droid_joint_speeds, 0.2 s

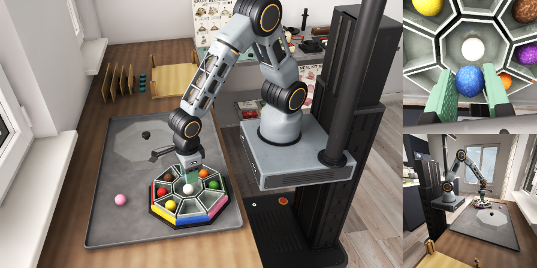R joints -28 20 119 -1 40 13, 402 183 97, 0 0 -100, 27 -96 1, 32. Torso joints 434. Base. Camera 419 869 753, -7 -80 -59, -99 12 -5

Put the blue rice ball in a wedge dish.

[-0.46, 0.39, -0.55, 0.00, 0.16, 0.46, 0.67, 0.000, 0.000, 0.000, 0.00]
